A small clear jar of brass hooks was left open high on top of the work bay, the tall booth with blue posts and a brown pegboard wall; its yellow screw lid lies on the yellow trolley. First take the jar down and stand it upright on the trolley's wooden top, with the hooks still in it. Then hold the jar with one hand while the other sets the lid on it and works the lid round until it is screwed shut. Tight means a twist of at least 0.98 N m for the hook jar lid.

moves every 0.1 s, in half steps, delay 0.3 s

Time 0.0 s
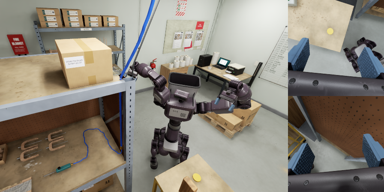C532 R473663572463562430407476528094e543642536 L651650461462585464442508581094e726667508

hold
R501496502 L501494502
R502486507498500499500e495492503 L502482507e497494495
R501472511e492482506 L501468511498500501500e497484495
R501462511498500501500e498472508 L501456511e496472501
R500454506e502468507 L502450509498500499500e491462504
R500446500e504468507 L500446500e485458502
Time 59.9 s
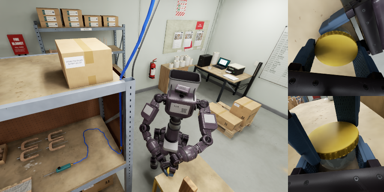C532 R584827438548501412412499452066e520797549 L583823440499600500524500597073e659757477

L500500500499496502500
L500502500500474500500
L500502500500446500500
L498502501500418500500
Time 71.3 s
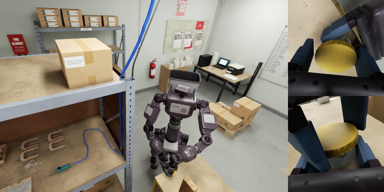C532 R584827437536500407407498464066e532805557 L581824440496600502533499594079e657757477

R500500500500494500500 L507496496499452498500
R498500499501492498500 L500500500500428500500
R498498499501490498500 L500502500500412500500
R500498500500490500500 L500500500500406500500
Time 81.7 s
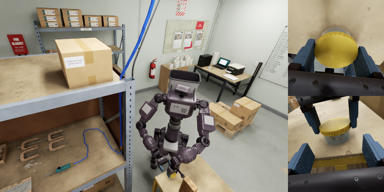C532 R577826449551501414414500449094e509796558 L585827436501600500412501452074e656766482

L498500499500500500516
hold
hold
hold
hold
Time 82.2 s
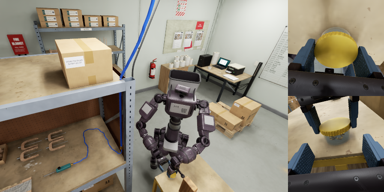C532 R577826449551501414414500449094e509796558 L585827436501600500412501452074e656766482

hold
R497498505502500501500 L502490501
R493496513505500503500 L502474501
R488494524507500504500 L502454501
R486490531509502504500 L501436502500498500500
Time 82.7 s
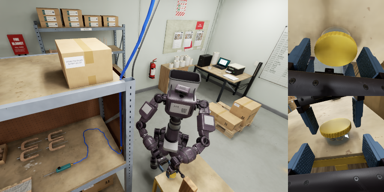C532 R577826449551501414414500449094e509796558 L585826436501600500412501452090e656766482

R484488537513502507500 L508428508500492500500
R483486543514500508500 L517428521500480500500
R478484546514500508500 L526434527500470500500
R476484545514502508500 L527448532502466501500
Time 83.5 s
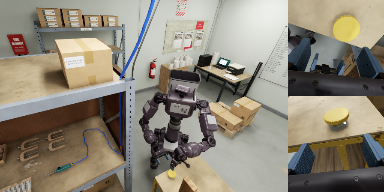C532 R569821464548521415413501451094e518807585 L590802443500600500426500433090e667762478

R489492520507502504500 L516478517502480501500e519494497
R494496517505502503500e498500516 L511484513500484500500e519486492
R495496511e494498509 L508490508500490500500e514488495
L503494505
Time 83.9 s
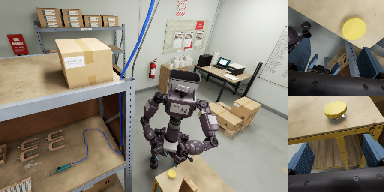C532 R565819470546529416413500452094e521809593 L595796448500600500439500421090e674763479

hold
hold
hold
hold
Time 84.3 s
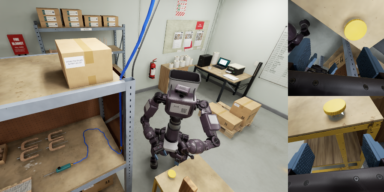C532 R564818472545531416412500452094e521809596 L596794450500600500445499417090e677761478

hold
hold
hold
hold
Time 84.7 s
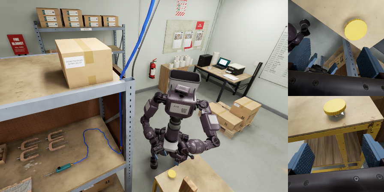C532 R564818472545531416412500452094e521809596 L596794450500600500444500417090e677761478

hold
hold
hold
hold
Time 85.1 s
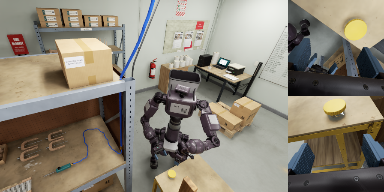C532 R564818472545531416412500452094e521809596 L596794450500600500444500417090e677761478

done
